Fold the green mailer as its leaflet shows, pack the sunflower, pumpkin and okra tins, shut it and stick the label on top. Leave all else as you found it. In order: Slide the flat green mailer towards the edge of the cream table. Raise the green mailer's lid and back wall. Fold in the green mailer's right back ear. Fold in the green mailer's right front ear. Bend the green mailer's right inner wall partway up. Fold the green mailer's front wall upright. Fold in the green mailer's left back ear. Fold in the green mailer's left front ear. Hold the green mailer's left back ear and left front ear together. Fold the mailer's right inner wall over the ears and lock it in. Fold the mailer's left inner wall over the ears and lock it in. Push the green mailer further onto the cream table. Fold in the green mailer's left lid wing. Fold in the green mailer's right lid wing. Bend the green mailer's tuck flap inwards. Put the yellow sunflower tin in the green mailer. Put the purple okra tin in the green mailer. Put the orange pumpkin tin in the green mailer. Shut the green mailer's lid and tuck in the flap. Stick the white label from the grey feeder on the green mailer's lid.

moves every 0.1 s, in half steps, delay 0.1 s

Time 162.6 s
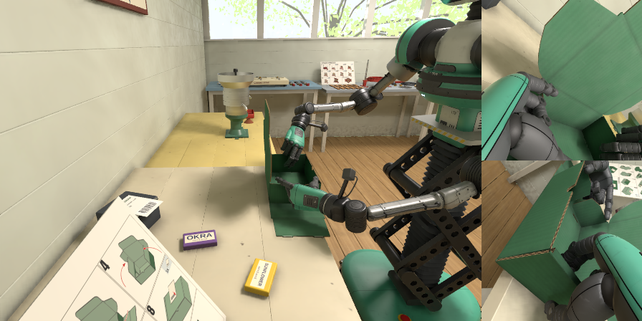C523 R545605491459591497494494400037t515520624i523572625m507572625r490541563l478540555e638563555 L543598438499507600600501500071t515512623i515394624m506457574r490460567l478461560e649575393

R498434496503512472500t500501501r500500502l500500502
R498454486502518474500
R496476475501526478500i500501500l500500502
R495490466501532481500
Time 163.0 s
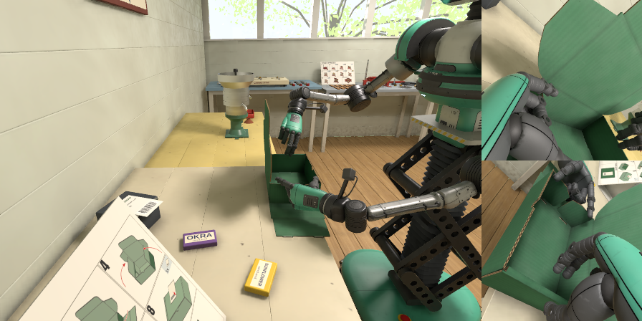C523 R545594490477597502483497402037t515521625i523572626m507573625r490541566l478540558e630559554 L543598438500507600600501500071t515512623i515394624m506457574r490460567l478461560e649575393

R494494464502534484500
R495498462502534484500l501499501
R495498462502534484500 L500500500
R494498464502534484500
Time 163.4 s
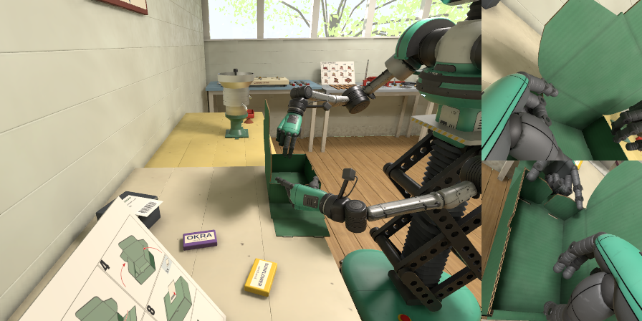C523 R544593482490599507459502409037t515521625i523573626m507573625r490541566l479539559e626559548 L543598438500507600600501500071t515512623i515394624m506457574r490460567l478461560e649575393

R494498464502534484500
R494504464501532486500
R495514469501528488500
R497538480501518491500
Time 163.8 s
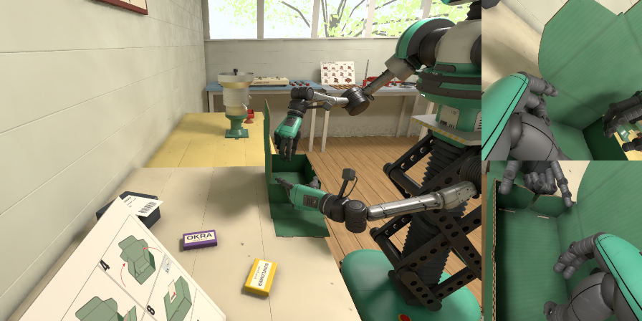C523 R544593475504600508439509421037t515521625i523573626m507573625r490540566l479539560e622559540 L543598438500507600600501500071t515512623i515394624m506457574r490460567l478461560e648575393

R499564492501510496500
R501580498
R502582501
R503568500
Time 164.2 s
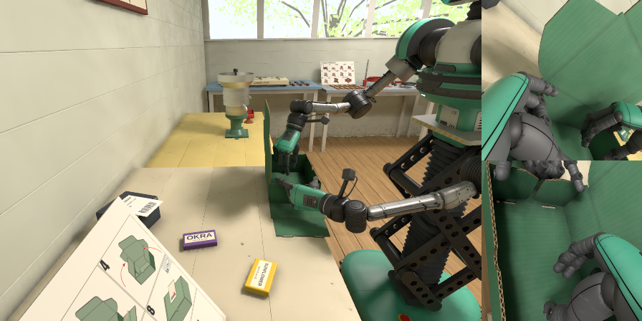C523 R543607473508599508434511426037t515521625i523573626m507573625r490540566l479539560e623562536 L543598438500507600600501500071t515512623i515394624m506457574r490460567l478461560e648575393

R501548498
R500536500
R502538504
R504540508i501505501
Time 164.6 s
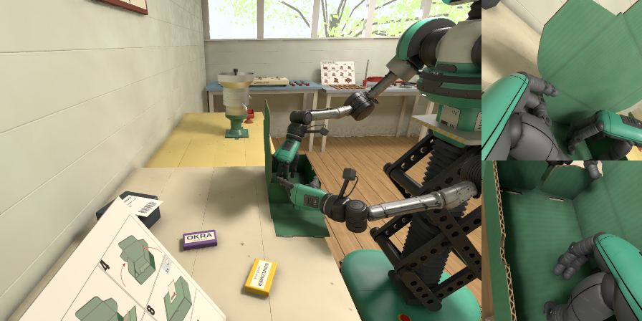C523 R543614472506600506434509425034t515521625i523568624m506570624r490540566l479539560e624563534 L544598438499507600600502500071t515512623i515394624m506457574r490460567l478461560e648575393

R506538509m500504502
Ri501508503
Ri502510503m500506503
Ri502511504m500507504
Ri502513504m500508504
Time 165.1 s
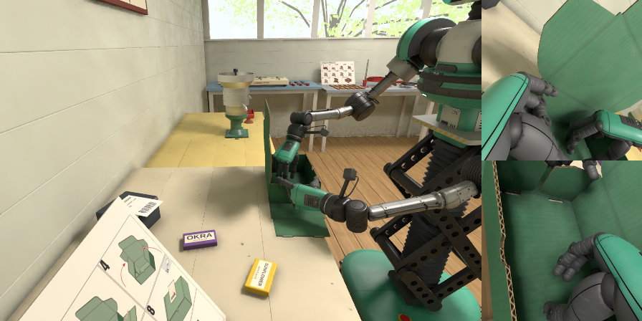C523 R543614471504600505434507425032t515521625i523567623m506568623r490540566l479539560e625564534 L544598438499507600600502500071t515512623i515394624m506457574r490460567l478461560e648575393

Ri502514504m500509504
Ri502515503m500510503
Ri502516503
Ri502517503m500510503
Ri502517502m500510503 L494504498500500500500
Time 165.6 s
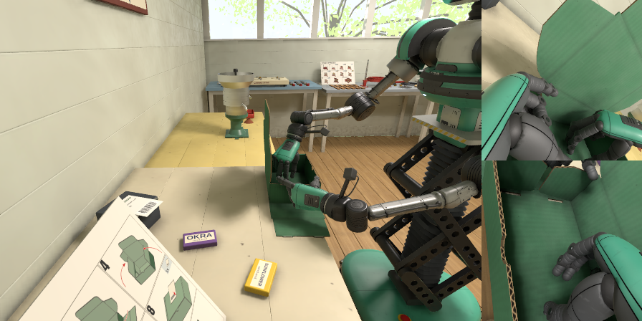C523 R543614472504600505434507425033t515521625i523568625m506570625r490540566l479539560e625564534 L544597438500507600600502500071t515512623i515394624m506457574r490460567l478461560e648575393

Ri502518502m500510503
Ri502519501
Ri503520502m500510503 L494502501
hold
Ri503521502m500510503
Ri503522502m500510503
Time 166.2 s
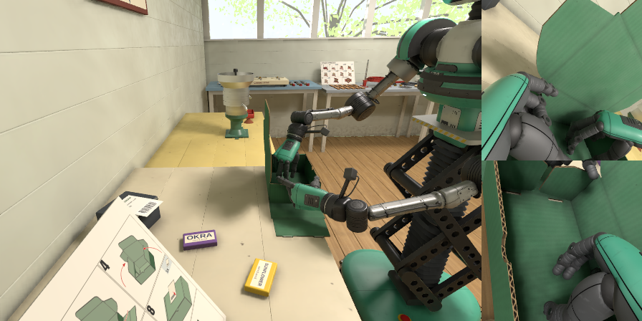C523 R543614472504600505434507425035t515521625i523569625m506572625r490540566l479539560e625564534 L544597438499507600600502500071t515512623i515394624m506457574r490460567l478461560e648575393

Ri503522501m500510503
Ri503523501
Ri503523501m500510503
Ri503524501 Lt500495501i500504501
L495484494494500501500t500489502i500513502
Ri503525501 L495456486489502502500t500485501i500518497
L499454474481506506500t500487497i500515494
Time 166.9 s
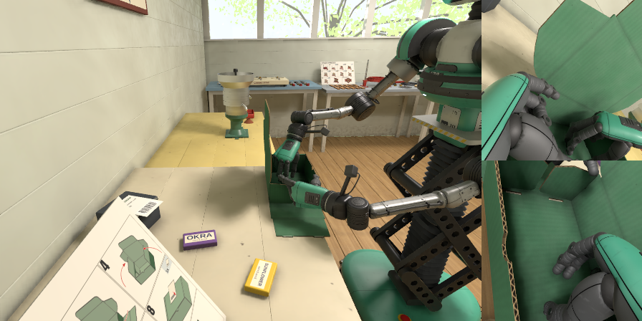C523 R543614472504600505434507425036t515521625i524570625m506573625r490540566l479539560e625564534 L544595437499510600600503500059t515505625i515403625m506457574r490460567l478461560e649575392

Ri503526500 L500472466471508509500t500490493i500512487
L500486458466508510500t500490486i500508488
Ri503527500m499510503 L500486458465508511500t501490485i500503492
L501488461465508511500t500495491i501502495
